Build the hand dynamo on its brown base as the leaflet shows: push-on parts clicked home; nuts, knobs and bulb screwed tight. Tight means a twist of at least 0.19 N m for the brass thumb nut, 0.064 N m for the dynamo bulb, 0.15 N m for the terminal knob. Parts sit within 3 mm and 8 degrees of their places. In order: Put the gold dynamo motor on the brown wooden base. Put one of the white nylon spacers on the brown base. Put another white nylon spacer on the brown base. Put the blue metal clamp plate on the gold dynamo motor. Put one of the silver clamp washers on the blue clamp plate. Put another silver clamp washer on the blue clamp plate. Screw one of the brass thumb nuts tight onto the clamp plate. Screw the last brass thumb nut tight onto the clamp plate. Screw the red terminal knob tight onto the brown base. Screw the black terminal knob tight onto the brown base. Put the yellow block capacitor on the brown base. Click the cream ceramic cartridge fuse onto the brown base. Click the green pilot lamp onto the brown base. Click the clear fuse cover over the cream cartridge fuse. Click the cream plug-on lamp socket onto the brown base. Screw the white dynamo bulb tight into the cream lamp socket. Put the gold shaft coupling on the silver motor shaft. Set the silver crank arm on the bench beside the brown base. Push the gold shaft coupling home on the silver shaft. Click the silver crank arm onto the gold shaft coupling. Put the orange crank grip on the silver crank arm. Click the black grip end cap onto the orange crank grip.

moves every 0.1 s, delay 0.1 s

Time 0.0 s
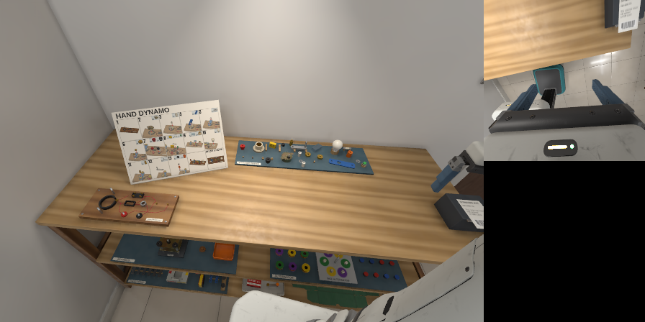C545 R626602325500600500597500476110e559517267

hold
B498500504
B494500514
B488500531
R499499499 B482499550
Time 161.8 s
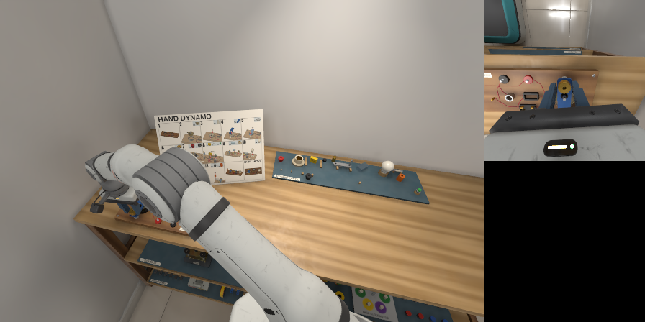C545 R403668355499600501400499502031e471569306

R500501500500441500500
R500500500501455500500
R500500500500476500500
hold
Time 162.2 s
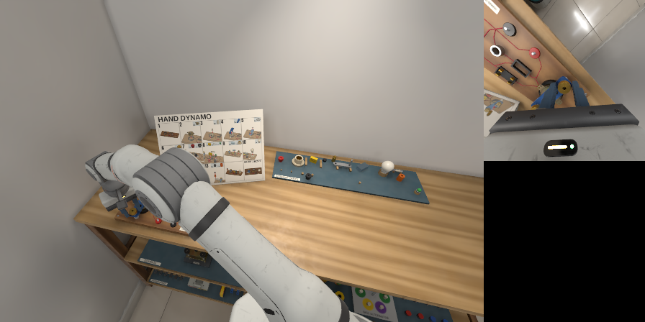C545 R403668355499600501423500436031e471569306

hold
hold
R500499500500501500469
hold
hold
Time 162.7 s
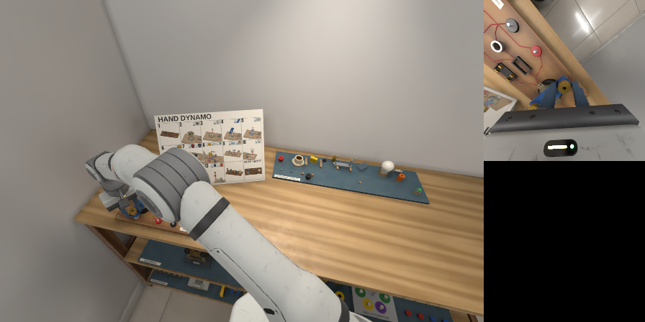C545 R403668355499600500425500434031e471569306

hold
R500500500500502500500
R500500500500512500500
R500500500500525500500
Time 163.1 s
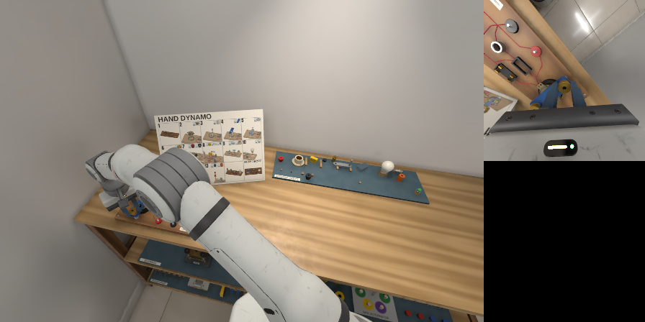C545 R403668355499600500423500436025e471569306

R500500500500542500500
R500500500500554500500
R500500500500560500500
R500500499500562500500
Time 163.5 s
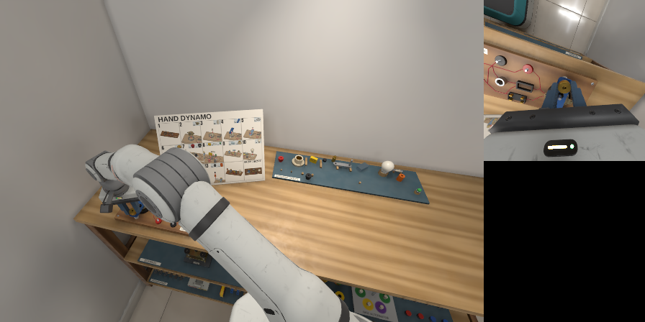C545 R403668355499600501400499492025e471569306

R500500499500562500500
R500500499500562500500
R500500500500562501500
R500500500500563501500
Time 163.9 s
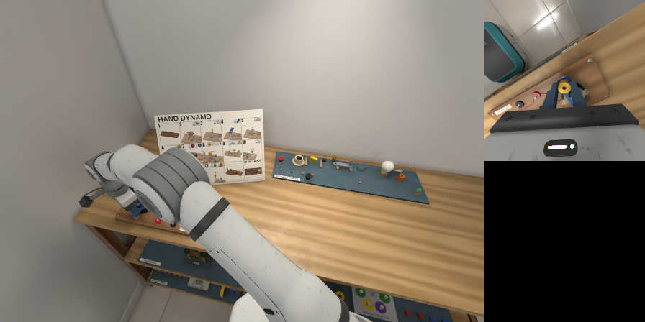C545 R403668355500600501429499571025e471569306

R500500500500563501500
R500500500500562501500
R500500500500562501500
R500500500500562501500
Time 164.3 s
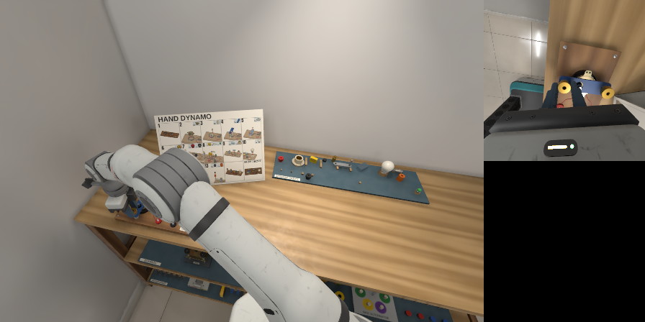C545 R403668355500600501509499600025e471569306

R500500500500563501500
R500500500500563501500
R500500500499562501500
R500500500499562501500
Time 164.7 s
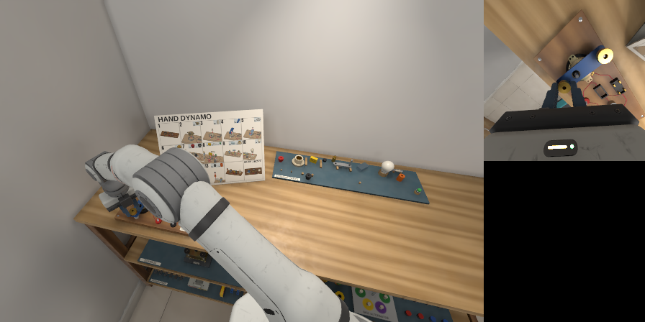C545 R403668355500600501582500557025e471569306

R500500500499562501500
R500500500500563501500
R500500500500563501500
R500500500500562501500
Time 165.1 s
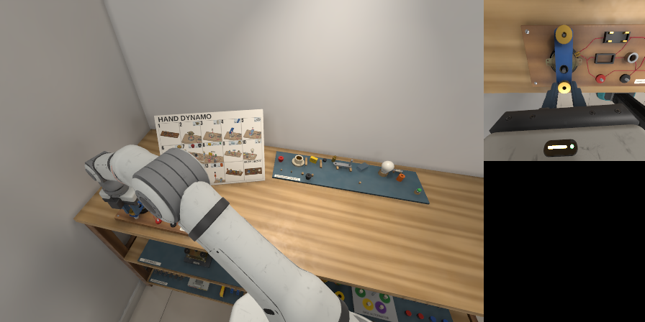C545 R403668355500600501597500474024e471569306

R500500500500562501500
R500500500500562501500
R500500500500563501500
R500500500500562501500
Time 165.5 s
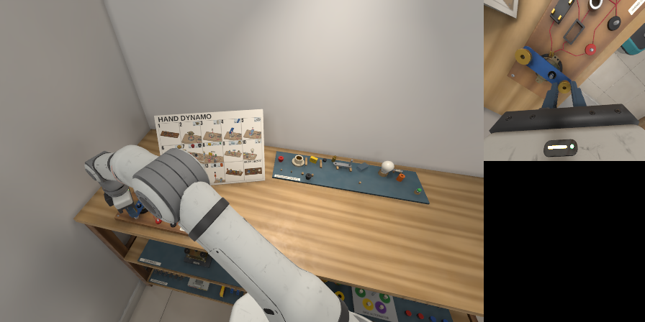C545 R403668355500600500543500410024e471570306

R500500500500560501500
R500500500500554501500
R500500500500535500500
hold
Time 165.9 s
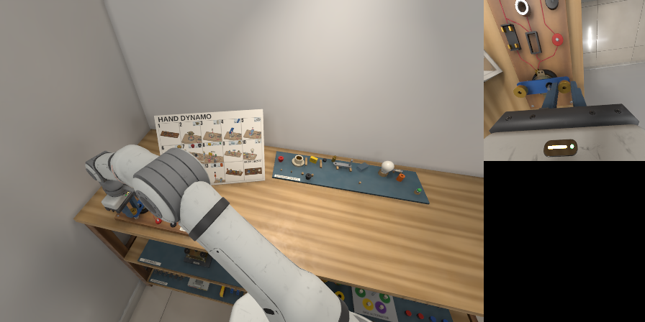C545 R403668355500600500466500406024e471569306

hold
R500500500500500500500
hold
R500500500500500500510
R500500500500500500507
hold
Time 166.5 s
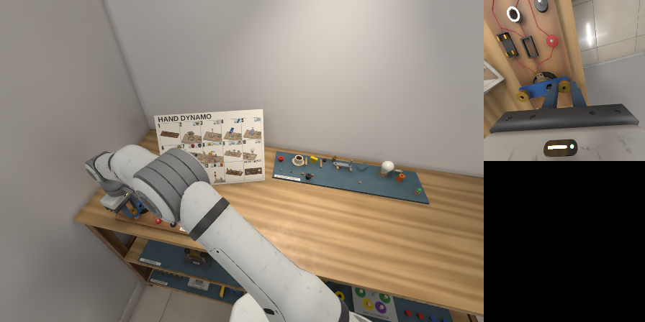C545 R403668355500600500461500408025e471569306

hold
R500500500500493500500
R500500500500482500500
R500500500500466500500
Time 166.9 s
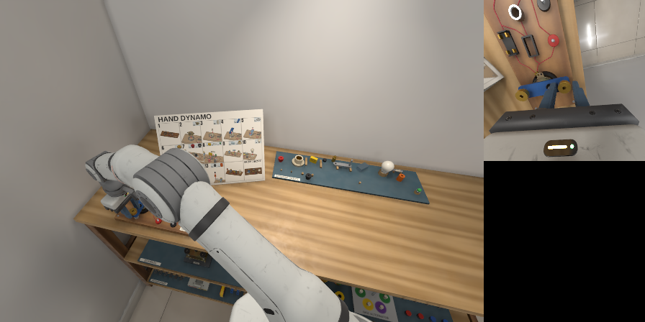C545 R403668355500600500467500406031e471570306

R500499500501451500500
R500499499501442500500
R500499499500439500500
R501500500500438500500
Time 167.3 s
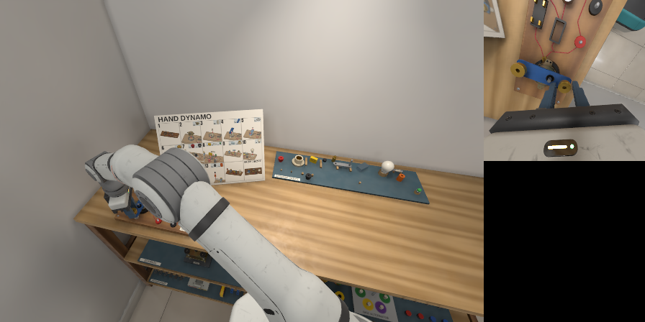C545 R403668355499600501534501406031e471569306

R501501500500438500500
R500500500500438499500
R500500500500437499500
R500500500500437500500
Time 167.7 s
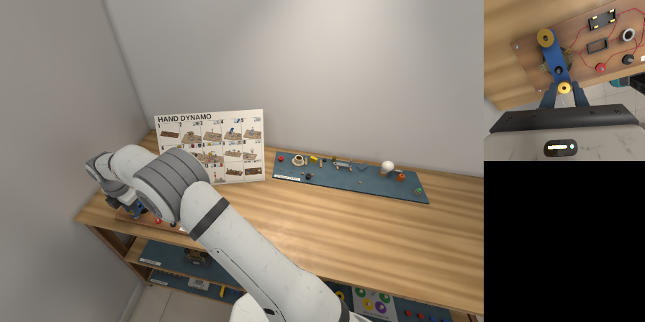C545 R403668355500600501594501465031e471569306

R500500500500438500500
R500499500500438500500
R500500500501438500500
R500500500501438500500
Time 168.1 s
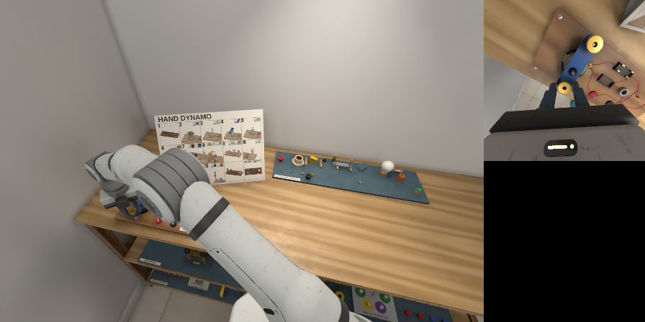C545 R403668355499600500587500550031e471569306

R501499499500438499500
R500500499500438499500
R500500500500437500500
R500500500500437500500
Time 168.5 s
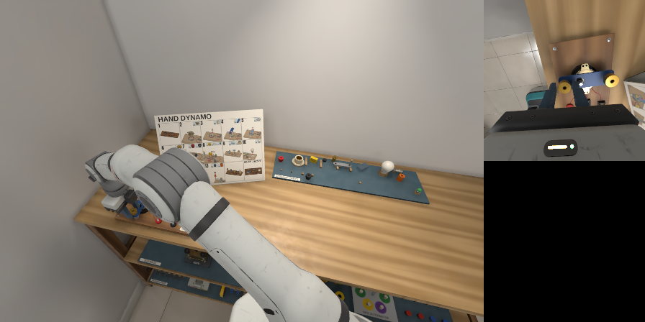C545 R403668355500600500519500598031e471569306

R500499500500438500500
R500500500501438500500
R500500501501438500500
R500500500501438500500
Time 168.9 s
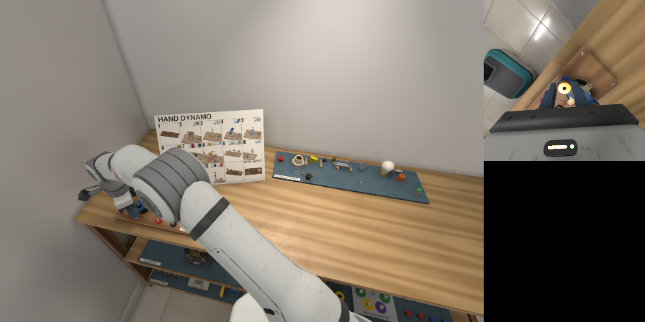C545 R403668355499600501437499577031e471569306

R500500500500438499500
R500500500500438500500
R500500500500437500500
R500499500500439500500
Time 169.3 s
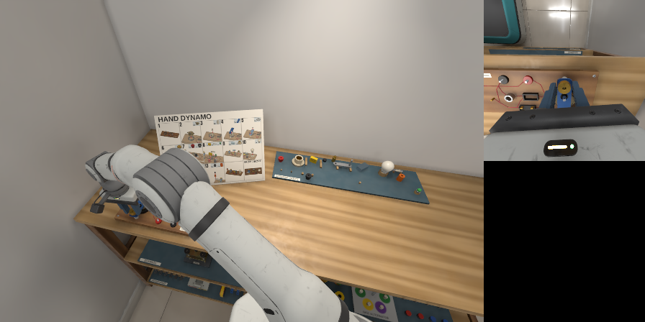C545 R403668355499600500400499502031e471569306

R500499500501441500500
R500500500500455500500
R500500500500476500500
hold
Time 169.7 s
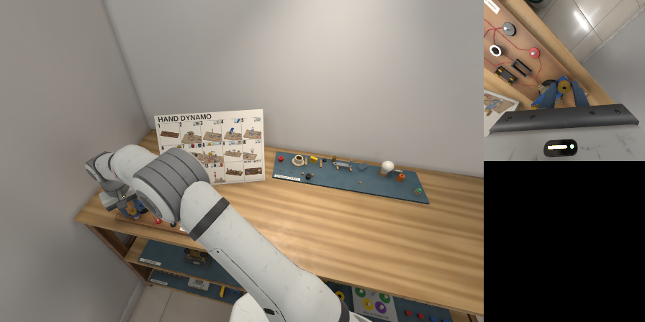C545 R403668355499600500423500436031e471569306

hold
hold
R500499500500501500469
hold
R500500500500500500500
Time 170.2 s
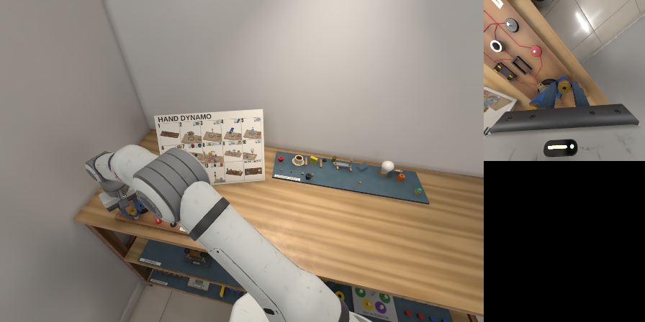C545 R403668355499600500425500434031e471569306

hold
hold
hold
R500500499500506500500
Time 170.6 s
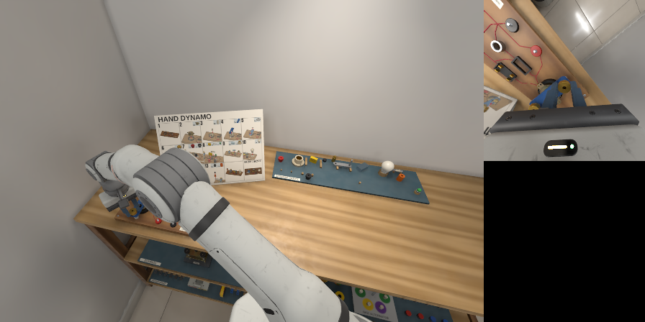C545 R403668356499600500425500434025e471569306

R500500499500518500500
R500500499500534500500
R500500499500549500500
R500500499500558500500
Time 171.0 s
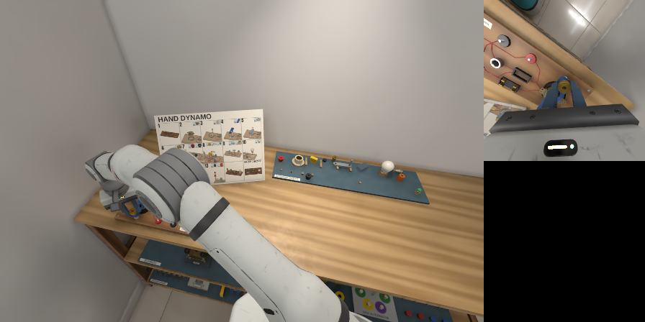C545 R403668355500600501408500462025e471569306

R500500499500562501500
R500500499500563501500
R500500499500563501500
R500500499500563501500
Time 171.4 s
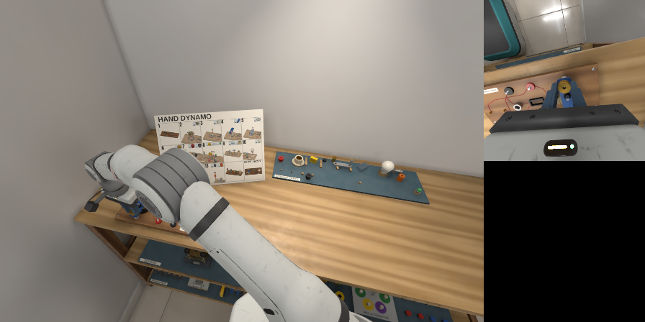C545 R403668355500600501410500545025e471569306

R500500499500563501500
R500500499500563501500
R500500499500562501500
R500500500500562501500
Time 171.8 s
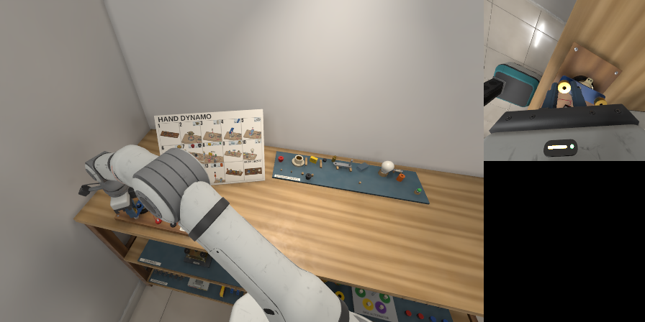C545 R403668355500600501476499597025e471569306

R500500500500563501500
R500500500500563501500
R500500500500562500500
R500500500500562500500
